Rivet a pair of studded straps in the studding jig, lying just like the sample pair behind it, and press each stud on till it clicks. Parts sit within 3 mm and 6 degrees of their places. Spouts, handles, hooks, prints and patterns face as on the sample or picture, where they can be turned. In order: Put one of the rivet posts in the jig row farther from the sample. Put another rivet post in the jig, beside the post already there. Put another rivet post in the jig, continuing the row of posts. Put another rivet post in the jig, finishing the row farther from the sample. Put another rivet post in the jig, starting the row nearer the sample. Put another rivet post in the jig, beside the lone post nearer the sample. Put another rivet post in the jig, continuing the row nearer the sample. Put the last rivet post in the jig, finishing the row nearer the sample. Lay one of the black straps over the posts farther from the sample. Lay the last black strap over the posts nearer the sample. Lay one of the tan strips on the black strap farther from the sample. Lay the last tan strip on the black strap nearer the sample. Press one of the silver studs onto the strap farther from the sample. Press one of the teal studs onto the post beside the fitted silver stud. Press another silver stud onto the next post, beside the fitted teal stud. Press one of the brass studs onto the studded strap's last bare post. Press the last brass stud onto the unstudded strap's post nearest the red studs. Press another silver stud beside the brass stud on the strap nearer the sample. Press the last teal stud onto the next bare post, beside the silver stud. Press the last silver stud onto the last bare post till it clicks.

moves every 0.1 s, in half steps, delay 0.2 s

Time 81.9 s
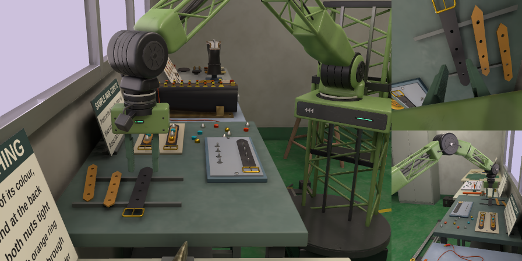C518 R476589445500600501400500499039e544480526

hold
hold
hold
R500510500
R500520498
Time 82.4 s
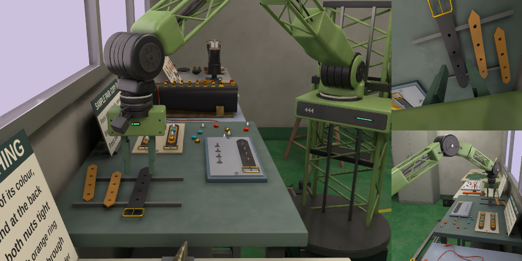C518 R475589445500600500400500499039e544481525

R502534499
R502540499
R500534500
R500522500
R500510500
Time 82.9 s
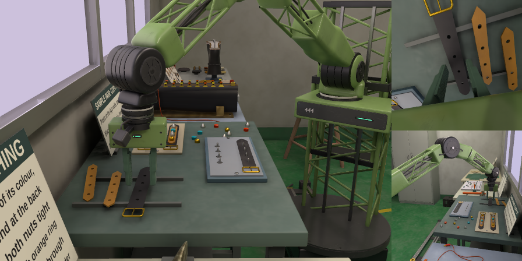C518 R475597444500600500400500499039e543484524

hold
R500502500
R500498500498500501488
R500500500
R500500500500500500500
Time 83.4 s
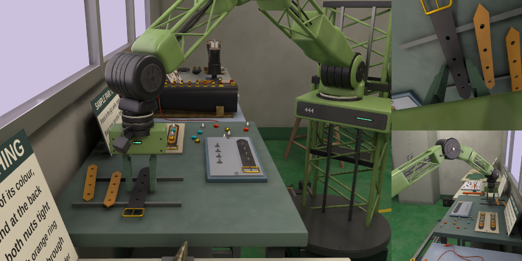C518 R475599444499600499400499499031e543485524

hold
hold
R500500500500500500496
hold
hold
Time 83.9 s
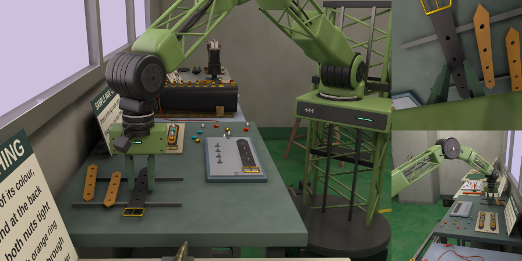C518 R475599444500600500400500499030e543485524

hold
R500488500
R501474502
R505454505
R510444511
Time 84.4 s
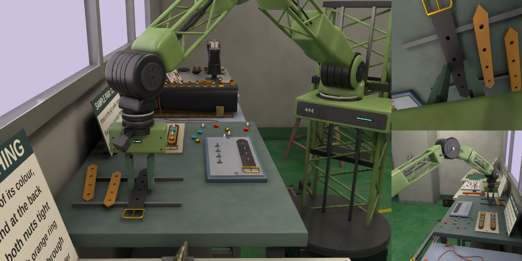C518 R476595445500600500400500499030e543483524

R528452530
R545472550
R560488566
R569494577
R575498580
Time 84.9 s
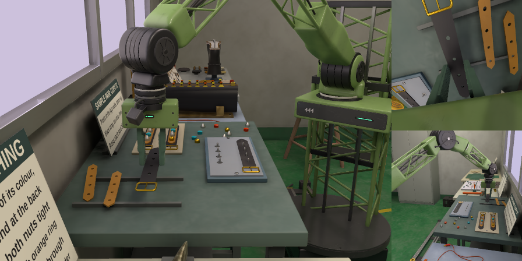C518 R484587454499600499400499499030e550467532

R575498580
R575500580
R573500580
R569500577
R565502572
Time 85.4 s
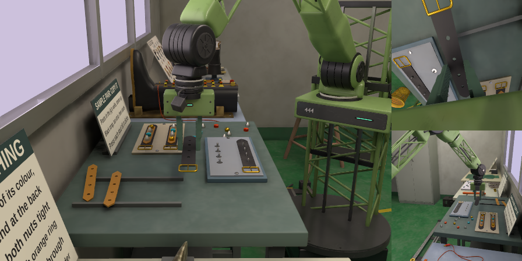C518 R504587476499600499400499499030e560447543

R555504559
R542506546
R528508530
R516506518
R508504508
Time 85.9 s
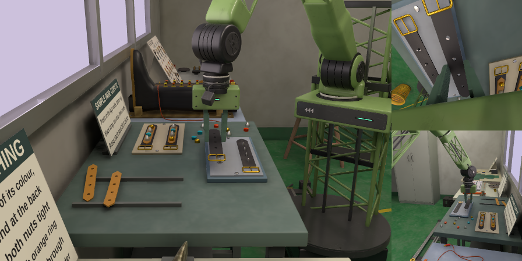C518 R517588491500600500400500499030e566438550

hold
hold
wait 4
R500508500500498500500
R500516498498498500500
R500522498498498500500
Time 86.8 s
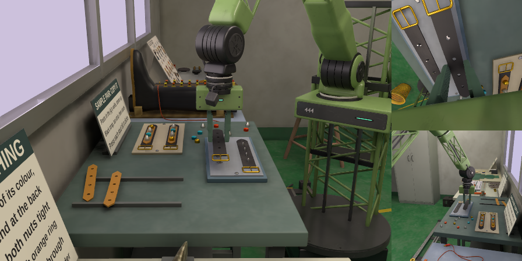C518 R518589492500600500400500499030e567438550

R500522500
R500524500
R500522500
R500518500
R500512500
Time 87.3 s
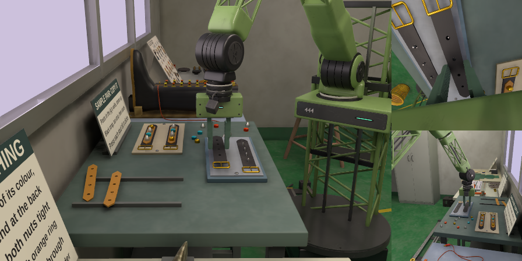C518 R518594491500600499400500498030e564441547

R500508500
hold
hold
hold
R500498500500500500510
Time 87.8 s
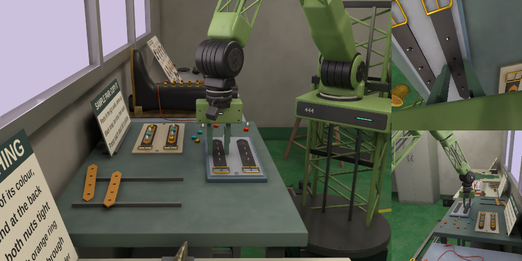C518 R518597491500600499400500498030e564442546

R500498500500500500505
hold
hold
hold
hold
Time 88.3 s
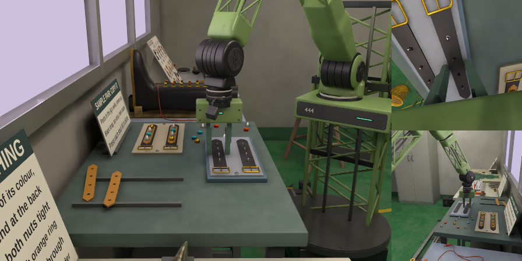C518 R518597491500600499400500498035e564442547

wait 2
R500490500
R500478500500500500495
R495462497
R484458488
R464470472
R445488455500498500500
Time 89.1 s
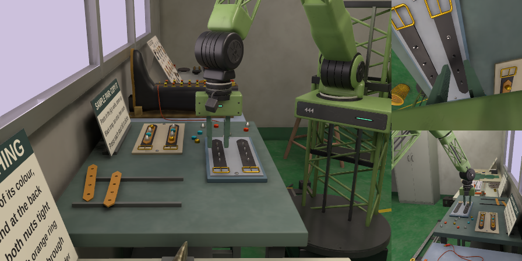C518 R516590490500600499400500498030e565439549

R428500443
R421502437500498500500
R417502434500498500500
R416502432500498502500
R416500434500498502500
